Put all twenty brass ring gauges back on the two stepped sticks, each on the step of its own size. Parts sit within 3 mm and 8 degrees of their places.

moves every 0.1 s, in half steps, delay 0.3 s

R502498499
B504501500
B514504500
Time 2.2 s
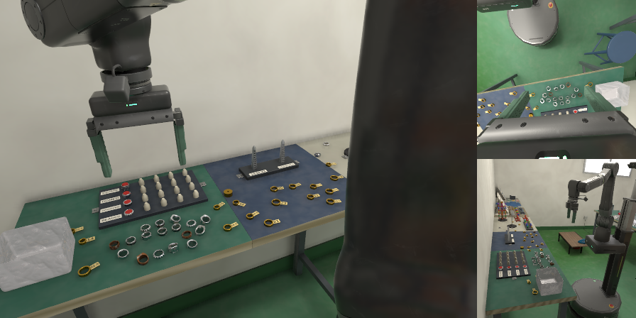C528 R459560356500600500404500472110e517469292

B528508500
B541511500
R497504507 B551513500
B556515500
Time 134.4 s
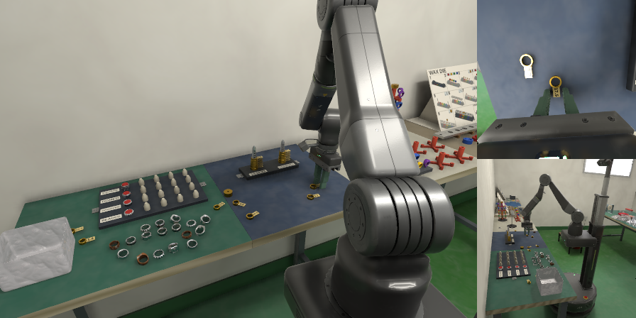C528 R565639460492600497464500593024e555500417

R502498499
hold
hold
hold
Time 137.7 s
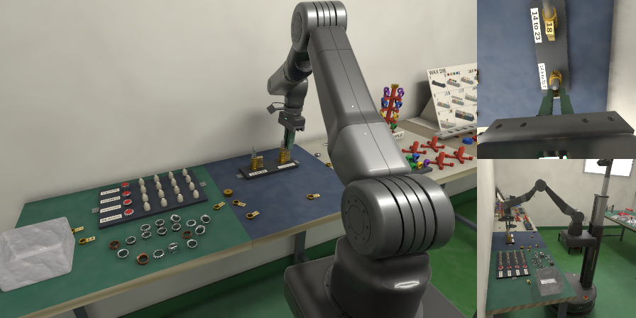C528 R544622500492600497462500592013e544511425

hold
hold
hold
hold
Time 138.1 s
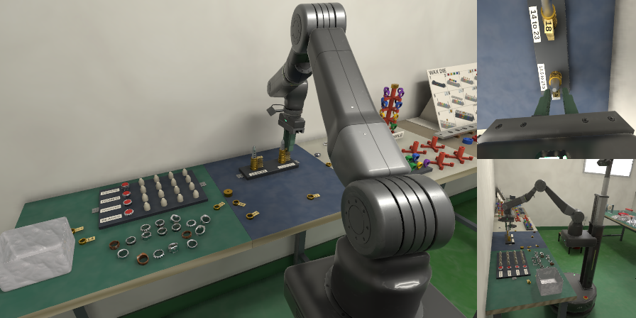C528 R544623500492600497463500593024e544512426

R503482498
R508464494
R513452481
R518450463
R523460436500502500500
R527478414500504500500
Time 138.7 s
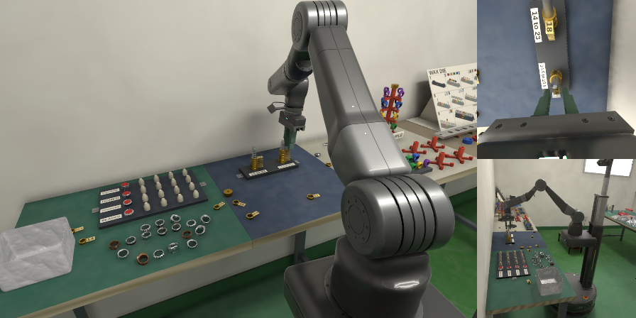C528 R545620500492600497463500593024e544510424

R529498403500506500500
R528512401
R527524400499504498500
R525532401499504498500
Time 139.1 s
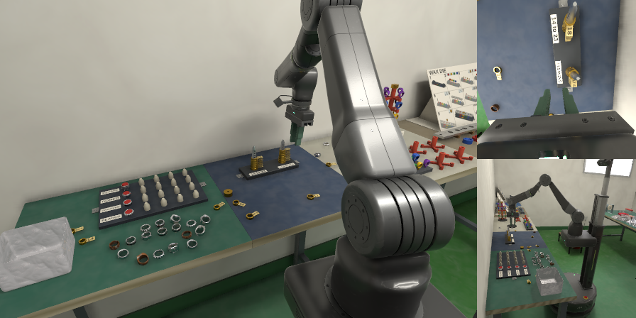C528 R549612488492600497464500593024e547498415

R524538404500504500500
R524542406500504500500
R520548414
R516550427500502500500
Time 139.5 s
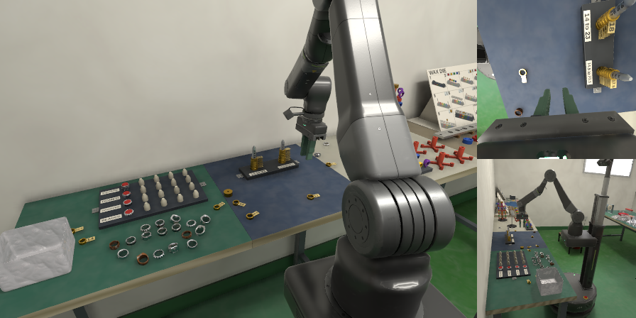C528 R555617466492600497467500594024e550490406

R512544447
R508534467
R504524485
R501514492
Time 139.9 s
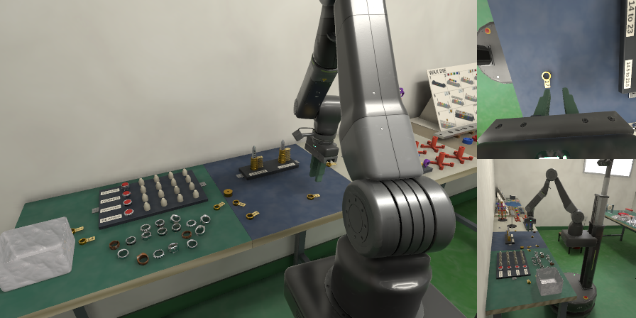C528 R559626450492600498469500595024e551489405

hold
R499500498
hold
hold
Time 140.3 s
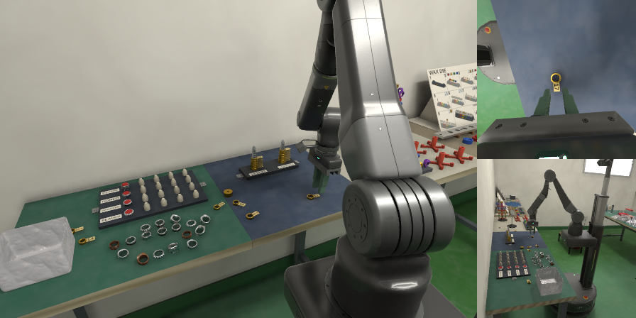C528 R560633444492600498469500595024e552491407

hold
hold
R499510498
R497522500500502500500
R497524500
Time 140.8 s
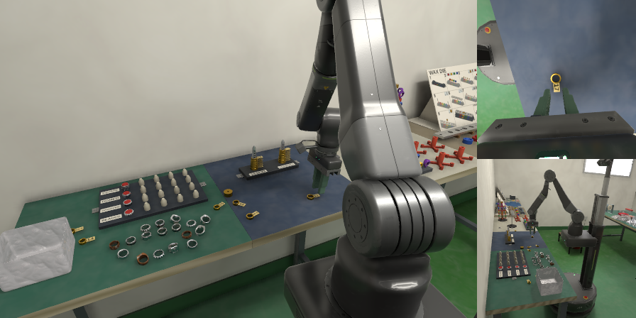C528 R560634444492600498469500595024e552491408

R499518498
R500510497
R500506497
hold
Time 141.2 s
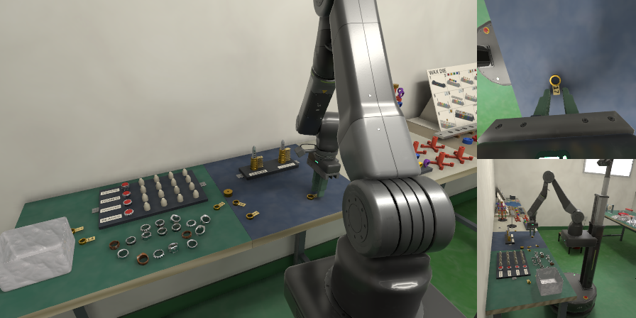C528 R560637444492600498470500595024e551494411

hold
R499498498500500500476
hold
hold
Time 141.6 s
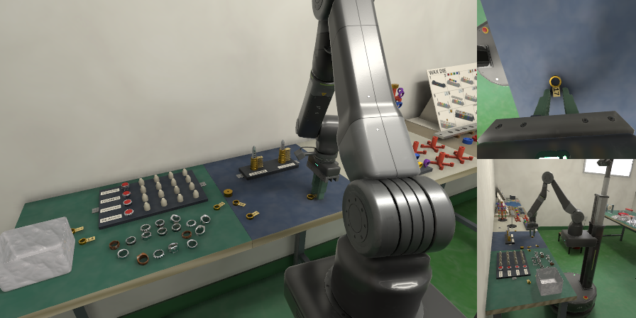C528 R560639444492600498470500595024e551495412

hold
hold
hold
R499482498
R497460502
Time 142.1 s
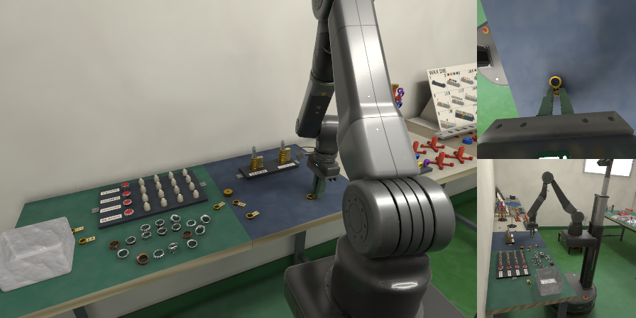C528 R560639444492600498470500595013e551495412

R487434509
R476418522
R460416536500498500500
R446424551500496500500
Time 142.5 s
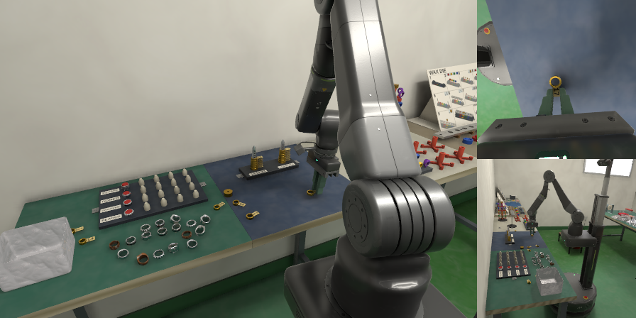C528 R559634445492600498470500595013e551492409

R435438564500494500500
R430452570500494500500
R425462574500494500500
R422470573500494500500
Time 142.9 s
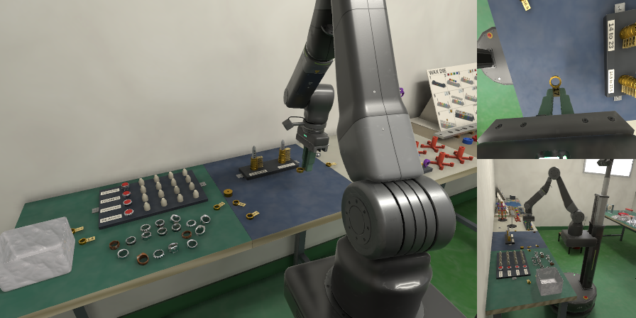C528 R550617454492600497468500595013e548485399

R422478573
R423484575501496502500
R428490571501496502500
R437496563
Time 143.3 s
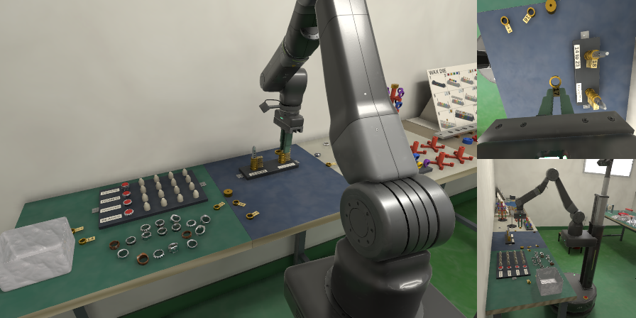C528 R533609471493600497464501593013e540488402

R453502544501498502500
R471504528
R485504513
R493506505
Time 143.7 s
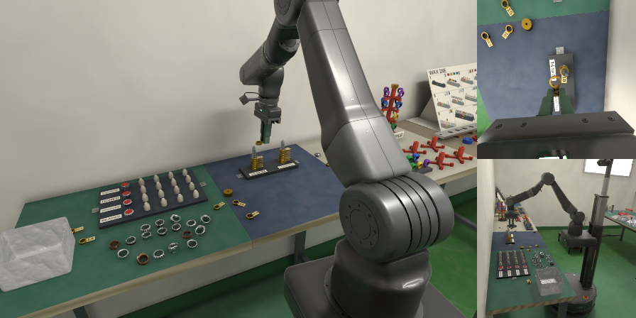C528 R520608484493600496463501593013e533497410

R498504501
hold
hold
R501516502502500499500
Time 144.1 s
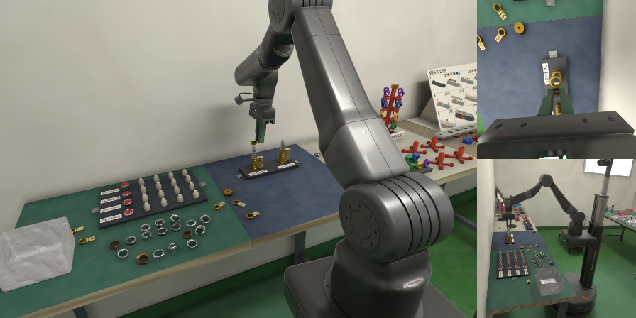C528 R516609488492600497462500592013e531500413

R502536503
R501554502
R503556500
R502542499
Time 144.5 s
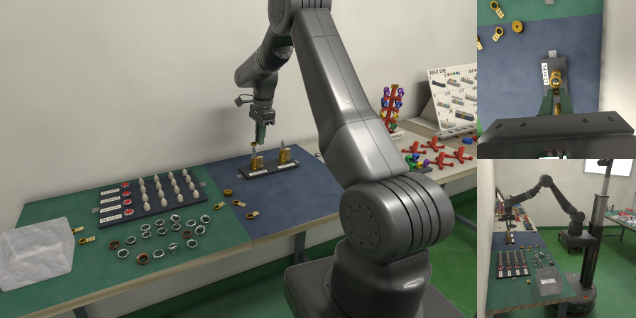C528 R516612489492600497462500592013e530501413

R500526500
R500512500
R498508501500500500511
hold
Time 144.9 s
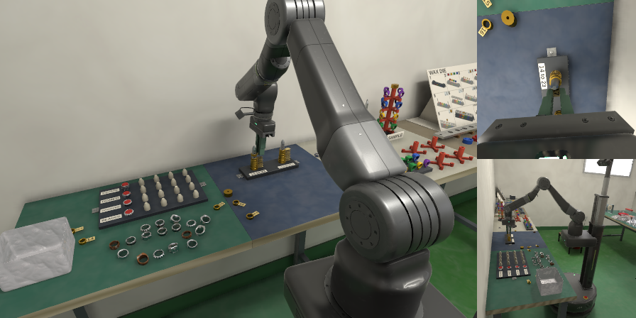C528 R516621489493600497462500592013e529506418

hold
hold
hold
hold
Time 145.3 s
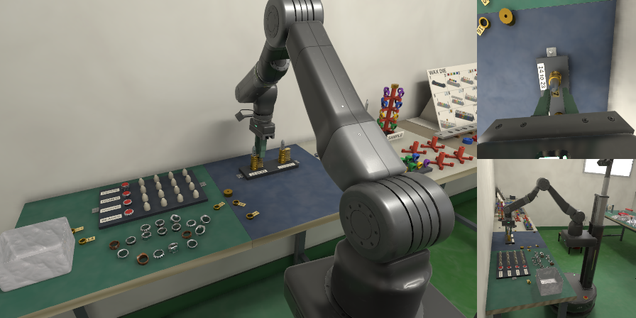C528 R516623489493600496461501592024e529508419

hold
hold
R503480498
R507460495
R508438487
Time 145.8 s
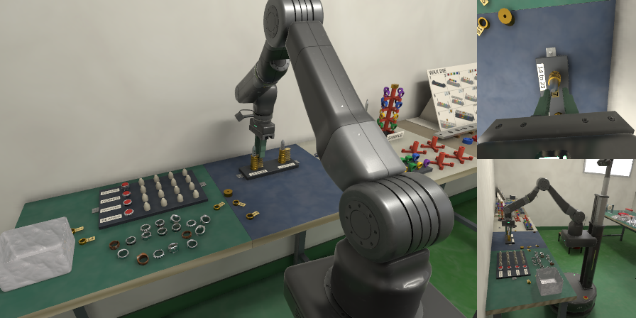C528 R516624489493600497462500592024e528508419

R509426474
R505432452500496500500
R500450431500490500500
R494476409500486500500
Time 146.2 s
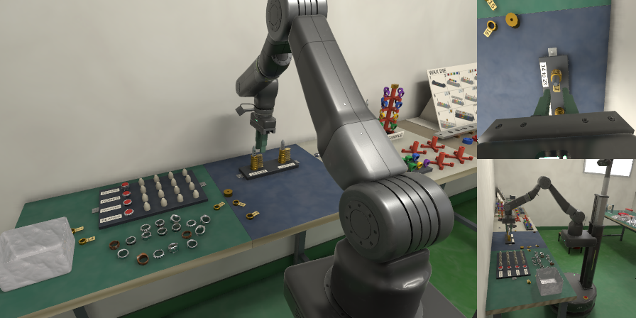C528 R517618489493600497462500592024e530503415

R491498395500484500500
R488516391500484500500
R487528393500486500500
R485538397500488500500
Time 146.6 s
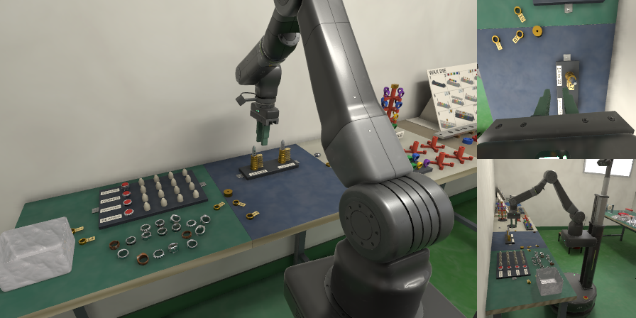C528 R517606478493600497457500590024e532491403

R485546400498488501500
R486552402498490501500
R487556406500490500500
R487558413500492500500
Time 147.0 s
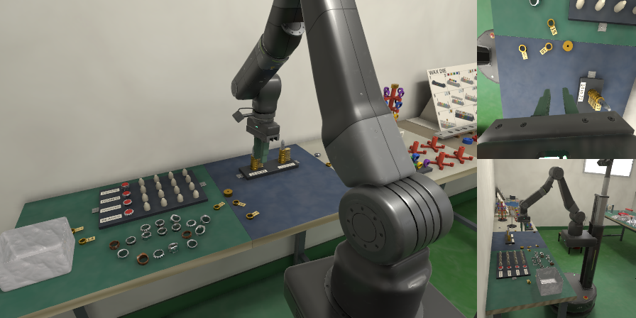C528 R514610455493600497447499585024e530484392

R490560424
R493554446500498500500
R496542466
R498526484
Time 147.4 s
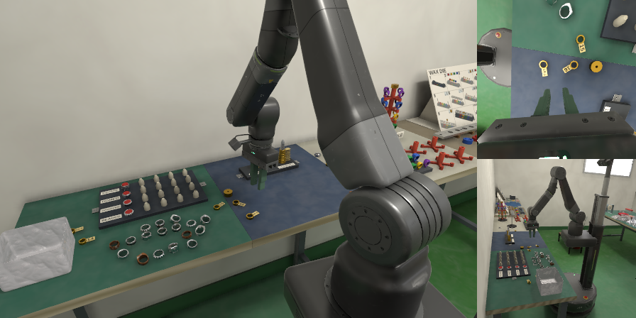C528 R510623432493600496440499580024e524484389

R500514493
R500506497
hold
hold
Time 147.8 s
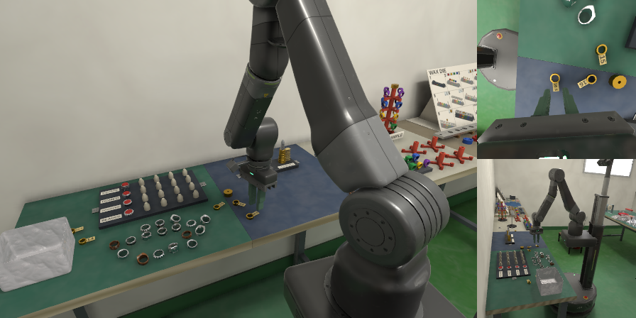C528 R509633424494600496440500580024e518488392

hold
hold
R503498500
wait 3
R502510499498500501500
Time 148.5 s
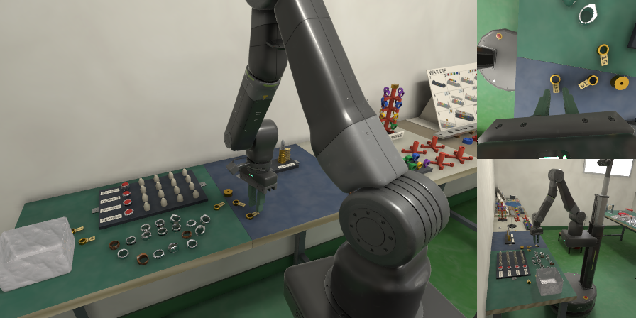C528 R508634424493600496440500580024e517489392

R503522498
R503524498
R500518497
R500510497
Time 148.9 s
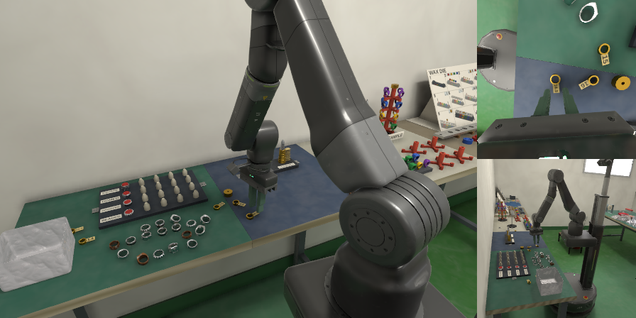C528 R509635424493600495440500580024e517490393

R500506497
hold
hold
R502498499500500500476
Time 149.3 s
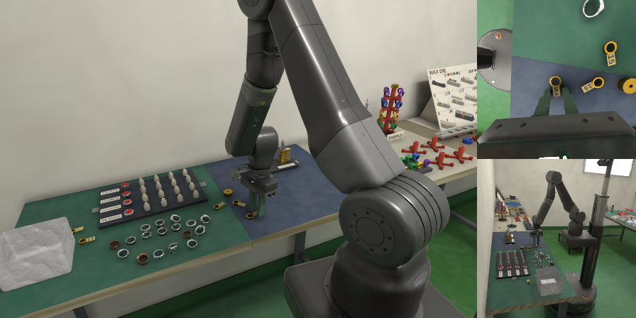C528 R509639424493600495440500580024e515493396

hold
hold
hold
hold
hold
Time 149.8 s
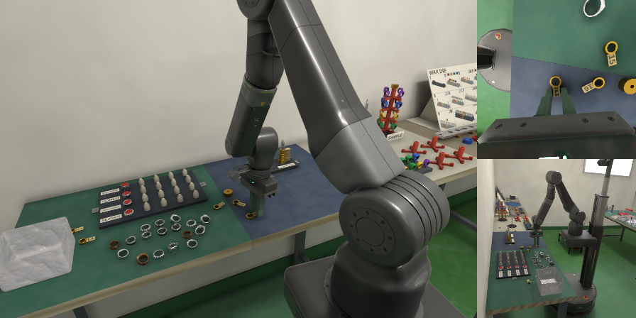C528 R509639424493600495440500580013e515493396

R502482499
R504462502
R508438511
R512422523
R520418545500504500500
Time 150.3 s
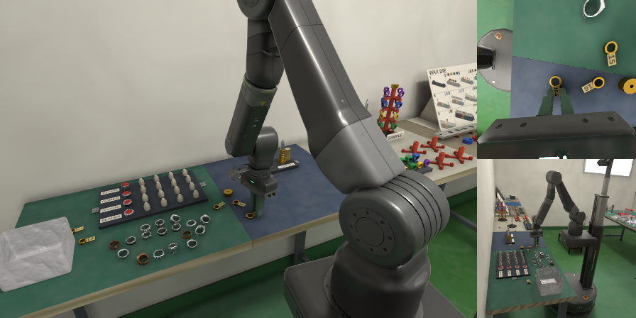C528 R509638424493600495440500580013e516492396

R530426562500506500500
R535438576500508500500
R538448584500510500500
R541460588500512500500
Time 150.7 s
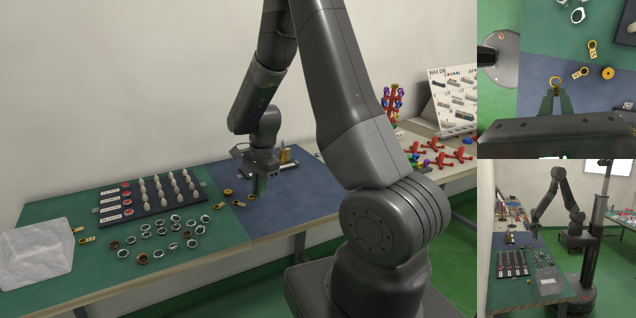C528 R511623429493600495441500581013e525483388

R544468592502512499500
R542474593502512499500
R543478595502512499500
R543484595500512500500
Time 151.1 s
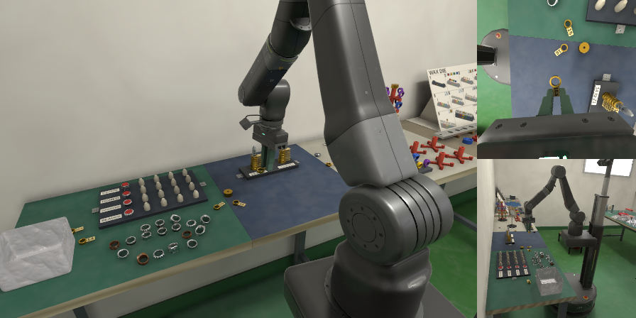C528 R520611447492600495447500585013e533482390

R543486595500510500500
R544490596503508500500
R544494596503508500500
R541500591502508499500
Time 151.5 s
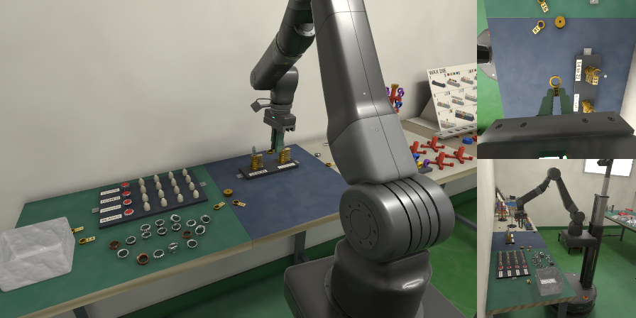C528 R529607468492600496455500589013e538487400

R537504586500506500500
R529508568500504500500
R523510545
R512510523
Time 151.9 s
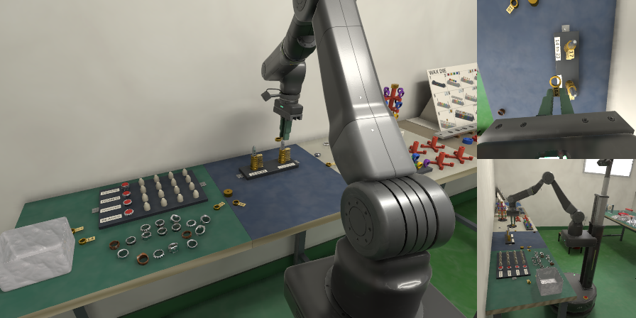C528 R538606486492600497460500591013e542497412

R505508511
R501504504
hold
hold
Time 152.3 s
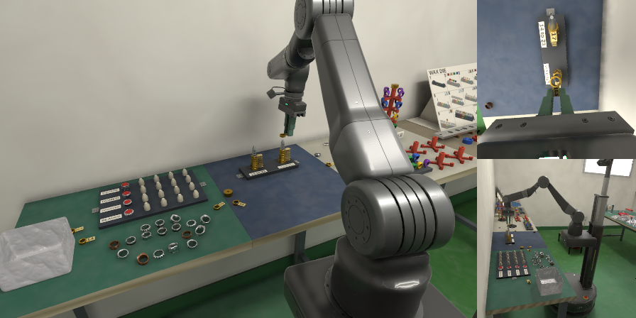C528 R544608499492600496462500592013e544505420

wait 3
R498498497
hold
hold
R500498497
